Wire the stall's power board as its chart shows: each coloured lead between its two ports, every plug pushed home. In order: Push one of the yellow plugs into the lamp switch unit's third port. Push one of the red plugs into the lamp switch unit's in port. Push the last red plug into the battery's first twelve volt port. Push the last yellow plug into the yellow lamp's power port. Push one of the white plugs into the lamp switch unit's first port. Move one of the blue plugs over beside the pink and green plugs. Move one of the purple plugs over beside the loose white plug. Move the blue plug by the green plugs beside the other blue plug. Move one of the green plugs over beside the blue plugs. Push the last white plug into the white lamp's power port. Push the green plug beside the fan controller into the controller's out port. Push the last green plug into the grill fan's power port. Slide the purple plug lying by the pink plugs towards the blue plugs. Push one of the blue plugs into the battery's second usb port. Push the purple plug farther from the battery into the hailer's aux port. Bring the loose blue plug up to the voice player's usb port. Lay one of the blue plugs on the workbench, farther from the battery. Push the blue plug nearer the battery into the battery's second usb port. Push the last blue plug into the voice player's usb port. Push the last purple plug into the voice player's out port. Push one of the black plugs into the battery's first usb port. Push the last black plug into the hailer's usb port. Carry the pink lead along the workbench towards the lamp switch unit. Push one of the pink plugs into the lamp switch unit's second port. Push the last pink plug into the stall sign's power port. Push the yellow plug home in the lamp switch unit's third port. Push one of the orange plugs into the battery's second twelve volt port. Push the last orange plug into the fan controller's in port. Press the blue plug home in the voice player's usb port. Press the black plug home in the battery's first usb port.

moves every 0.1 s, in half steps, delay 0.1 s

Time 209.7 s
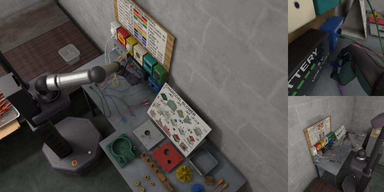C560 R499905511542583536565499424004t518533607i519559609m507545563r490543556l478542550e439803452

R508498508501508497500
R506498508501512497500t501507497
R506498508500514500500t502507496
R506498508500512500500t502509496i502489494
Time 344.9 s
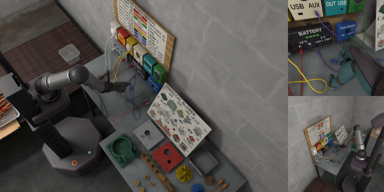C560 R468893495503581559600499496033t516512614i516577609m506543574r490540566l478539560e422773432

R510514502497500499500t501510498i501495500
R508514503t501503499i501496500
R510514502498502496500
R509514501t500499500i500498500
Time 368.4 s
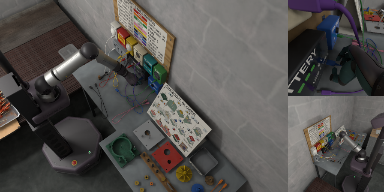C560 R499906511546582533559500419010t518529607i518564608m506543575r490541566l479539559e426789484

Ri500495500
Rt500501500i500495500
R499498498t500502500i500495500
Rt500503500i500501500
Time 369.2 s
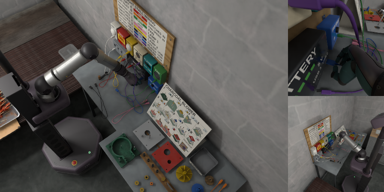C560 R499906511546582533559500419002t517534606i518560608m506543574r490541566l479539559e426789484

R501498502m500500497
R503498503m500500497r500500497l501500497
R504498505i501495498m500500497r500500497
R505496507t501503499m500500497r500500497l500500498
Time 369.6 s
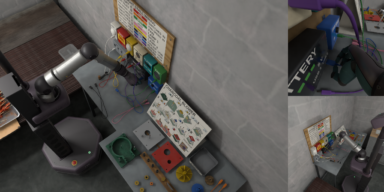C560 R499906511546582533559500419002t517534606i518559608m506543570r490540562l479539556e426789484

R505496507t501504498i501494497m500500497r500500497l500500498
R506496508i501493497m500500497r500500497l500501498
R508496508t501505498m500500497l500501498
R508496510i501492497m500500497r500501498l500501498
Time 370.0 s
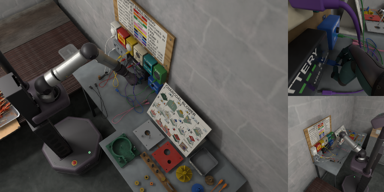C560 R499906512546582533558500419002t517534606i518559608m507543566r490540559l479540553e426790484

R508496510m500501498
Rm500501498r500501498l500501499
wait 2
R502498506i501493497m500500501r499501500
R501498502t502500499i501499498m500500505r499500503l500500502
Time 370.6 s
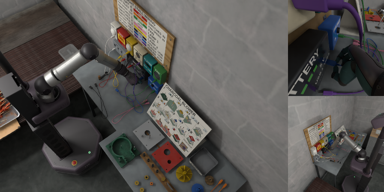C560 R500906512546582533558500419003t516534606i518559608m507544563r490541556l478541551e426790485

R500498500t501495500i499506499m500499509r500499508l500499503
R498498496500500500500t501493502i499508500m500499509l501498507
Rt501493502i499507500
R494496490t500497500r500500502
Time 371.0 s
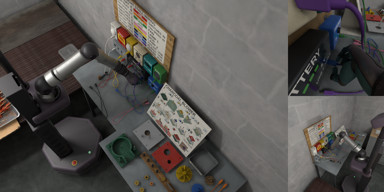C560 R500906512546582533559500419011t517528607i517566608m507543573r490541564l479540557e426790485

R484482483i500501500m500501502r500500502l500500502
R472466475500498500500i500499500
R454452463500490500500i500499500
R444450454500482500500
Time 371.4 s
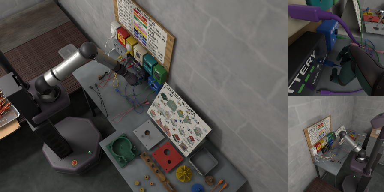C560 R498903510546582533559500419014t517526606i517567608m507544575r490541566l479539560e425787484

R447466455500470500500
R456484462499460498500m500500499
R465500469499452498500
R469508472500448500500
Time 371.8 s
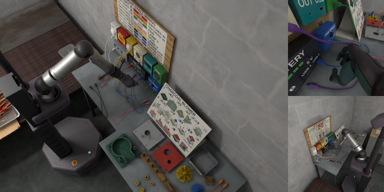C560 R490898504540582540571499430014t517526606i517567608m507544574r490541566l479539560e422778478

R470510474500448500500
R470510476500448500500
R470510476499446498500
R470510476499446498500
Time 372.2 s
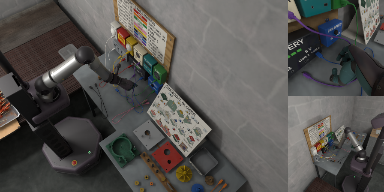C560 R485900500528583549588499452014t517526606i517567608m507544574r490541566l479539560e425776467

R470510476499446498500
R471510477499448498500
R473510477500448500500
R473508477500448500500
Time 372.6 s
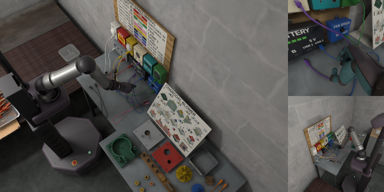C560 R480902497514583554598498479014t517526606i517567608m507544574r490541566l479539560e428778451

R473510477502446499500
R473510477501446497500
R473510477501446497500
R474508478501448497500e482562352
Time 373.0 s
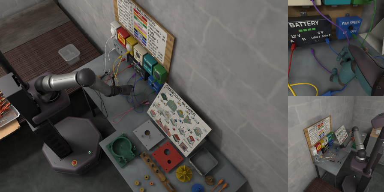C560 R475904494498583556600497508014t517526606i517567608m507544574r490541566l479539560e429782433

R477506481501456497500e478564364
R484504483501466497500e475568378
R488502486501474497500e472574386
R491502489501478497500e472570401
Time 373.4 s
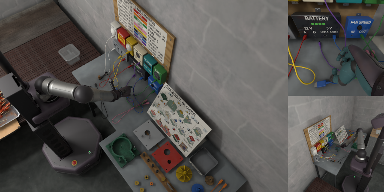C560 R471905491485583554595497531014t517526606i517567608m507544574r490541566l479539560e426791413

R491502489499478498500e481546439
R486506486498470496500e504490514
R480508484498460496500e521456567
R472510484499452498500e531448589
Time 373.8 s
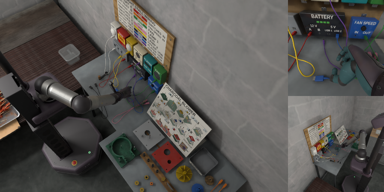C560 R470906489480583552590495543014t517526606i517567608m507544574r490541566l479539560e423799402

R471508482500450500500e527462580
R472506484500456500500e520478559
R479504487500466500500e515490541
R485502491e510496524
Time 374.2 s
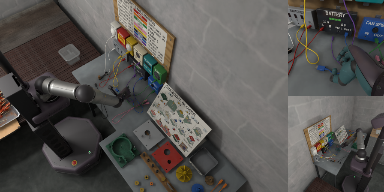C560 R465907486468583546577494564014t517526606i517567608m507544574r490541566l479539560e427792414

Re505498513
hold
hold
R498498501
hold
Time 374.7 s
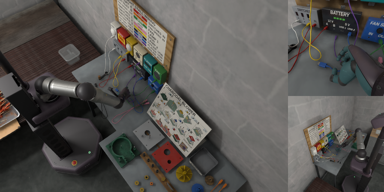C560 R464907485465583544573494569014t517526606i517567608m507544574r490541566l479539560e428791417

R495500504
R483508516494502496500
R470516528490504491500e494506481
R460522538486504488500e494522464
R458526539486504486500e492540449
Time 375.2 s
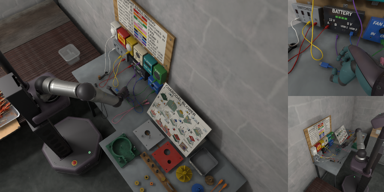C560 R462909488468585541573495568014t517526606i517567608m507544574r490541566l479539560e428792417

R464530532
R472530522493502494500
hold
R492510506
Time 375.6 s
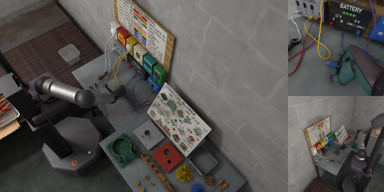C560 R457914493473589537574495567014t517526606i517567608m507544574r490541566l479539560e428798410

hold
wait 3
Rt500501500i500499500
Rt501505500i501495500
hold
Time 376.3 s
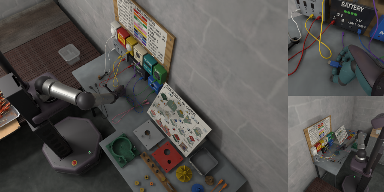C560 R457915493473589537574495567014t517527606i517567608m507544574r490541566l479539560e428800408

Rt500504500i500495500
R497500499i500495500
Ri501495500
Rt500498500i500499500
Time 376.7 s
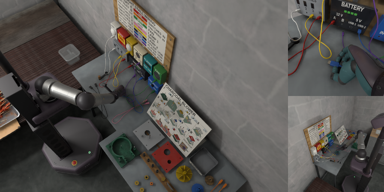C560 R457915493473589537574495567006t518532606i518561608m507544574r490541566l479539560e428801408

Rt500503498i501496497m500500499r500500499l500500499
Rt501508496i502492495m500500497r500500497l500500497
Rt501511495i502490494l501500497
Rm500500497r500500497
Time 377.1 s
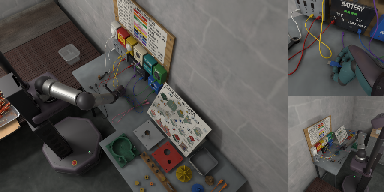C560 R456915493473589537574495567004t518532606i519559607m507544573r490541565l478539558e428801408

Rt500510496i501489495m500500497r500500497l501501498
Rt500506498i501493497m500500497l500500498
Rt500504498i501494497m500500497r500500497l500500498
Rm500500497l500500498
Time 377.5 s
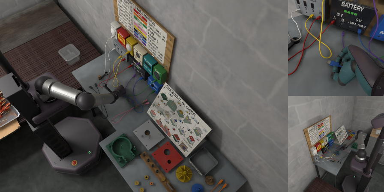C560 R456915493473589537574495567004t518533606i518559608m507544568r490541561l479540555e428801408

Rm500500497r500501497l500501498
Rm500500497l500501498
R504486494
R510466487m500501498r499501498l500501498
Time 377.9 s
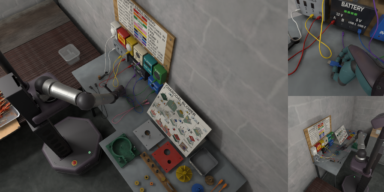C560 R456915493473589537574495567004t518533606i518559608m507544565r490541558l479541553e428801408

R519442479503504501500
R522422476505510502500e473416524
R523416473509520507500e464428502
R522424474515530509500e460452476
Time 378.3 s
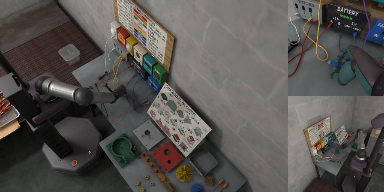C560 R459908490473589538575494566004t518533606i518559608m507545563r490542556l478542551e426792411

R520436474518536512500e459478454
R520444476521540513500e459494443
R519448479522542512500e457502438
R519448479522542512500e453508435
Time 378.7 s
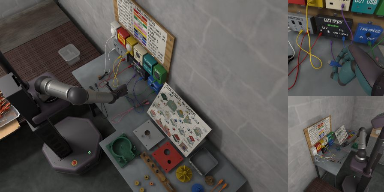C560 R463897487476584550586494551004t518533606i518559608m507545563r490542556l478542551e419786406

R517450478522542512500e453512433
R517448478522542512500e452514436
R518448480522544512500e457504453
R518448482522544510500e466482482
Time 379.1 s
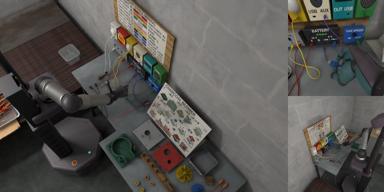C560 R466889484484575564596496529004t518533606i518559608m507545563r490542556l478542551e412787396

R520450485519544509500
R524452490518544506500
R527454493514544503500
R533454495513546499500
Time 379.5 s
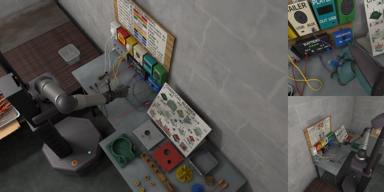C560 R470881482496567574600499506004t518533606i518559608m507545563r490542556l478542551e408782396

R533454497510548498500t500505498i501493497r500501500
R535454501509548496500
R535454501509548496500t500506497i502492496
R536454502509548496500t500508496i502491495
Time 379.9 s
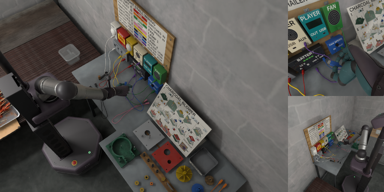C560 R476873482515562577598499481004t518533606i518559608m507545563r490543556l478542551e409771409

R536454502509548496500t500509495i502490494
R536454502509548496500t500508496i501491495
R536454502509548496500t501509495i502490494
R536454502509548496500t500510495i502489494
